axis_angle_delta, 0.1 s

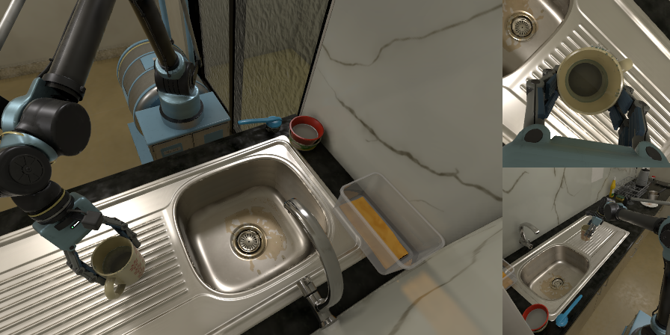R 928 -347 896, 36 22 -91, 51 -86 0, 78. Camera 1203 -203 1474, -50 33 -80, 47 88 7

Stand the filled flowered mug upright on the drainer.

position: -0.1 -0.1 -1.2; rotation: -0.88 -0.13 -0.46 0.2; gripper: 6.0
